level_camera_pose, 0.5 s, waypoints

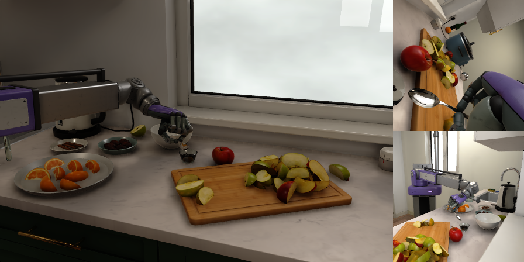R -52 377 1006, 20 83 -53, 91 -36 -22, 0, tips 17 38 104, 19 54 103, 7 32 70, -7 28 64, -17 31 57. Camera 470, 0 32 95, 100 0 0
R487594501520583447591464478000t500500500i500500500m500500500r500500500l500500500

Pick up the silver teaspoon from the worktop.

R493591506534568435593466513000t501506497i501495497r500500499l501500501
